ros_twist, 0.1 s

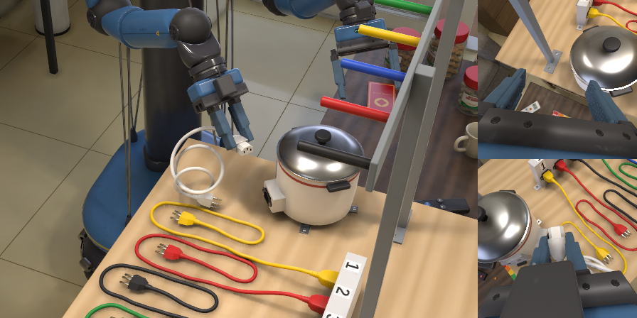R 589 17 166, 68 28 -67, 37 -93 -2, 27. L 540 282 218, 72 3 -70, -27 -91 -31, 94. Camera 1685 -262 1094, -73 19 -65, 21 98 4

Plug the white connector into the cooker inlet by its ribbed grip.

right_twist: {linear: {x: 0.028, y: -0.011, z: 0.014}, angular: {x: 0.00, y: -0.04, z: 1.12}}
right_gripper: {position: 0.000}
left_twist: {linear: {x: 0.000, y: 0.000, z: 0.000}, angular: {x: 0.00, y: 0.00, z: 0.00}}
left_gripper: {position: 0.094}
